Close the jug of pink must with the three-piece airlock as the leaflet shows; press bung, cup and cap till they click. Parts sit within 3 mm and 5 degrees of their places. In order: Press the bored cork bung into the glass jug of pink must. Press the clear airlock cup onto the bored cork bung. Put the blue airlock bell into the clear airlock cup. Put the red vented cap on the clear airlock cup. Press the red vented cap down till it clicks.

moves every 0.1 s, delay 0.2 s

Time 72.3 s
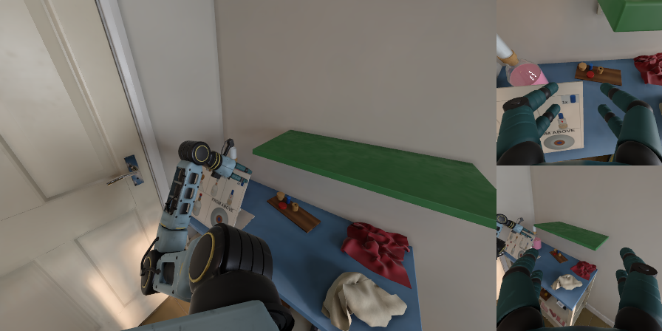C528 R585522216512511599598485490112t519434631i519566631m481566631r481434631e572590144 L496581382557563552568498427058t519537631i519463631m481463631r481537631e451606306 E579528

L544534484
L544535498498500498500
L545536511499493499500
L546536523499486500500
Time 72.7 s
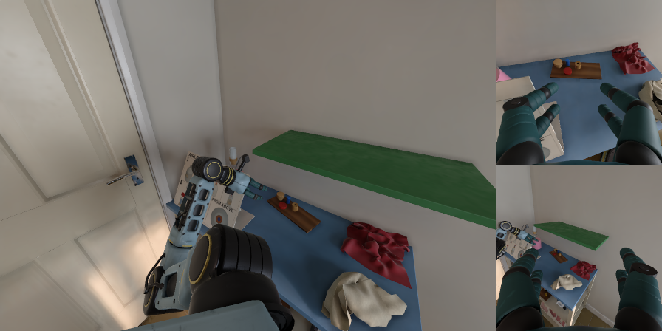C528 R585522216512511599598485490112t519434631i519566631m481566631r481434631e572590144 L511592374565563543559494420058t519537631i519463631m481463631r481537631e455611300 E579528

L546536531500481501500
L543532536501478501500
L540528538502476501500
L536523537502475501500
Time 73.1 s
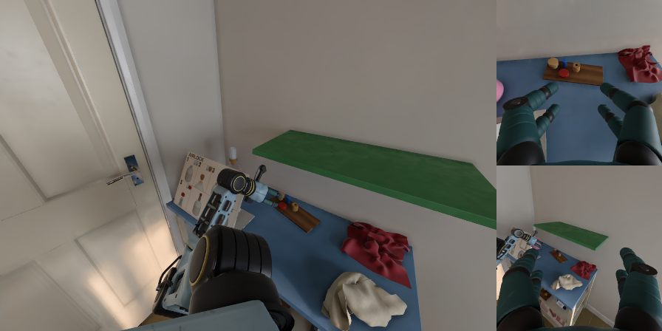C528 R585522216512511599598485490112t519434631i519566631m481566631r481434631e572590144 L526604381557564551571493430058t519537631i519463631m481463631r481537631e461615303 E579528

L534519536502475502500
L531515534502475502500e537503528
L530513533502475502500e539500529
L528511533501475502500
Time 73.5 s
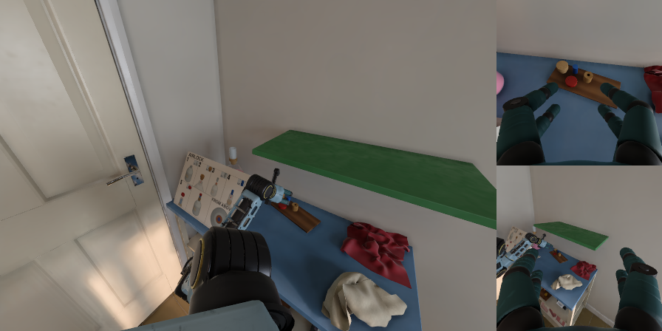C528 R585522216512511599598485490112t519434631i519566631m481566631r481434631e572590144 L537612394540565565587495451058t519537631i519463631m481463631r481537631e473617311 E579528

L527510532501475501500
L526509532501475501500
L525508531501475501500
L524508532501475502500
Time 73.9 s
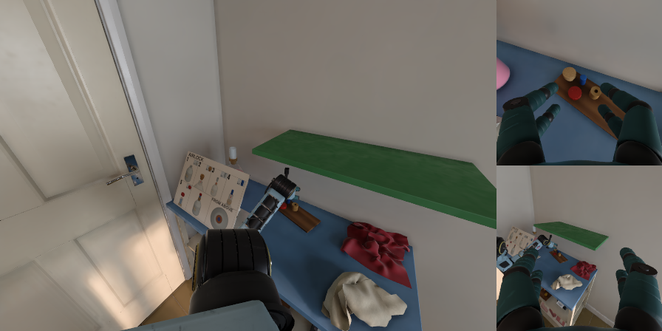C528 R585522216512511599598485490112t519434631i519566631m481566631r481434631e572590144 L546616405519565574597497477058t519537631i519463631m481463631r481537631e487615320 E579528

L523509531501475502500
L520512530501477501500
L516513526501481501500
L509510517501488500500
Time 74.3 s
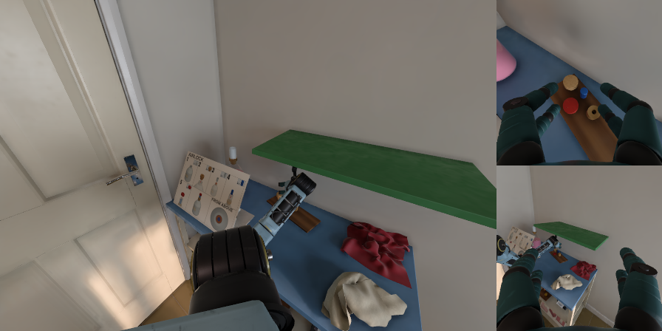C528 R585522216512511599598485490112t519434631i519566631m481566631r481434631e572590144 L553620416497565576600499505058t519537631i519463631m481463631r481537631e503610327 E579528

L504505508501494500500
hold
hold
hold
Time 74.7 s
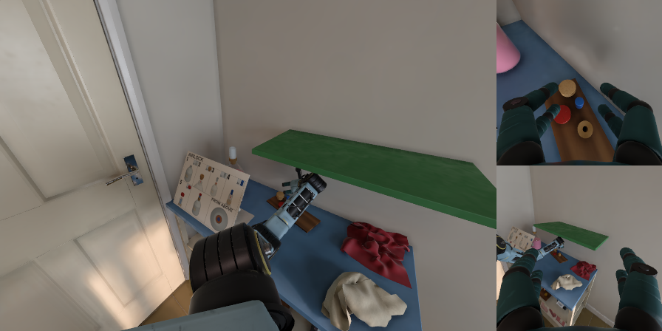C528 R584522216512511599598485490112t519434631i519566631m481566631r481434631e571590143 L556623421486565575598500519058t519537631i519463631m481463631r481537631e510607329 E579528

hold
hold
L499506503t500494500i500506500m500506500r500494500
L498514506t500497500i500505500m500505500r500495500e499497503
L497522510t500488498i500519497m500519497r500481497
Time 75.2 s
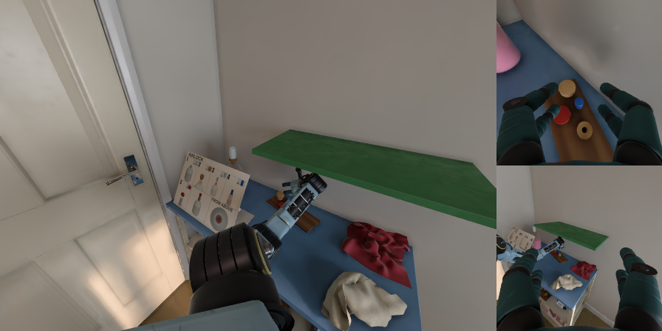C528 R584522216512511599598485490112t519434631i519566631m481566631r481434631e572590144 L556623422486564575598500519056t519536631i519464631m481463631r481536631e510607329 E579528

L497526511t500495500i500505500m500505500r500495500
L497526511t500495500i500503500m500503500r500497500
L497523510t500491498i500513497m500513497r500487497
L497518508t500499500i500499500m500499500r500501500
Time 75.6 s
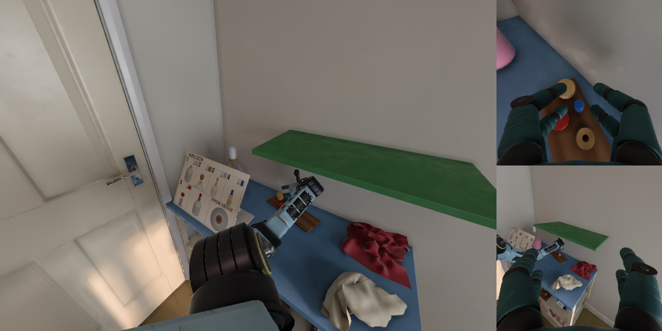C528 R584522216512511599598485490112t519434631i519566631m481566631r481434631e572590143 L556632425485564575598500519038t519528631i519474630m481473631r481526631e510606330 E579528

L497514506i500497501m500497501
L498508503
hold
hold
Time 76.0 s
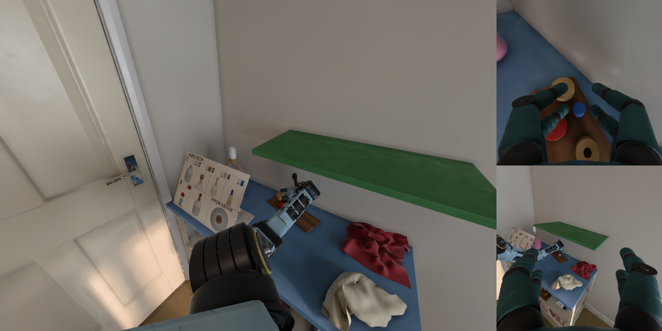C528 R584522216512511599598485490112t519434631i519566631m481566631r481434631e572590144 L555637428486564575598500519036t519526631i519474631m481474631r481526631e511605330 E579528

hold
Lt500495500i500505500m500505500r500495500
Lr500490500
Li500505500m500505500r500494500
Lt500496500i500505500m500505500r500496500
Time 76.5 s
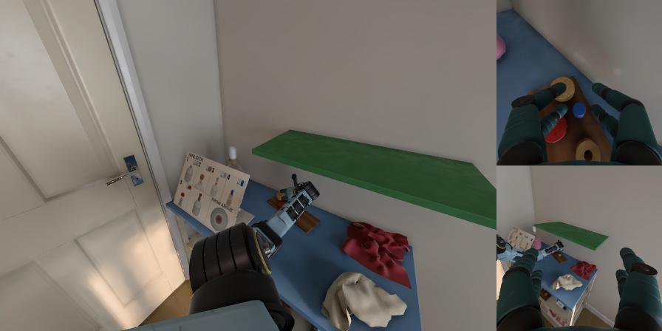C528 R584522216512511599598485490112t519434631i519566631m481566631r481434631e572590144 L555638428486564575598500519031t519523631i519476631m481476631r481523631e511605330 E579528

Lt500496500i500505500m500505500r500497500
Lt500499500i500501500m500502500r500499500
Lt500499500i500501500m500502500r500498500
Lr500501500
